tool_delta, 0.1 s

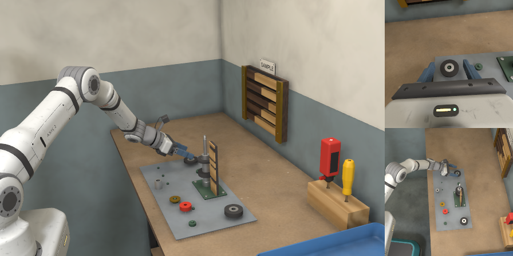R -54 645 1450, 80 53 28, 33 0 -94, 70. Base. Camera 1520, -2 35 94, 100 5 0

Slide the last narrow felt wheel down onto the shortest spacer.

R489500519500500500500 B500500500
